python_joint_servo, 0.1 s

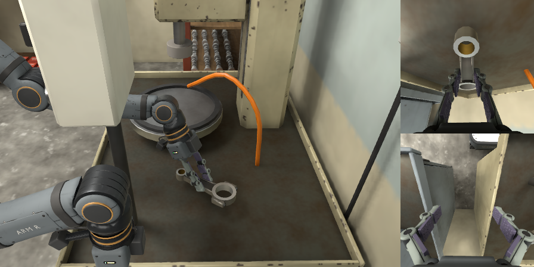R joints 24 0 88 0 -112 0, 532 -217 145, 0 0 -100, 0 100 0, 106. L joints 34 -4 52 13 -61 -35, 681 118 62, 42 -27 -87, 54 84 0, 28. Torso joints 790. Camera 665 -543 723, 1 80 -60, 100 -1 0
right.servo_j([0.418, 0.000, 1.538, -0.001, -1.954, 0.000])
right.gripper.move(0.106)
left.servo_j([0.599, -0.072, 0.904, 0.229, -1.059, -0.615])
left.gripper.move(0.028)
torso.move(0.790)

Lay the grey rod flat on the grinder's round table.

right.servo_j([0.417, 0.000, 1.539, -0.002, -1.953, -0.001])
left.servo_j([0.592, -0.072, 0.942, 0.230, -1.085, -0.610])
left.gripper.move(0.001)
